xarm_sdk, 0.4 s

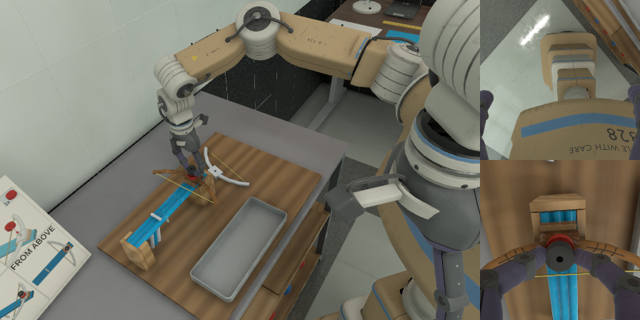R 443 -483 154, 0 1 -100, -57 82 1, 21, tips 0 -19 145, 0 18 146. L 276 68 517, 0 0 -100, 0 -100 0, 126, tips 0 75 146, 0 -74 147. Base. Camera 456 199 848, -15 -69 -71, -96 27 -5
right.set_servo_cartesian([442.6, -482.9, 154.1, 179.6, 0.0, -145.1])
right.set_gripper_position(140)
right.move_thumb(0.0, -19.2, 145.3)
right.move_index(0.0, 18.1, 145.7)
left.set_servo_cartesian([275.9, 67.6, 516.6, -179.9, 0.1, 0.0])
left.set_gripper_position(850)
left.move_thumb(0.0, 74.6, 146.0)
left.move_index(0.0, -74.0, 146.6)
base.move(0.0, 0.0, 0.0)

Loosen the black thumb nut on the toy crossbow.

right.set_servo_cartesian([442.5, -483.0, 154.3, 179.8, 0.1, -93.9])
right.set_gripper_position(40)
right.move_thumb(0.0, 0.6, 136.4)
right.move_index(0.0, -9.9, 132.7)
left.set_servo_cartesian([276.0, 67.6, 516.6, -180.0, 0.1, 0.0])
base.move(0.0, -0.1, 0.0)
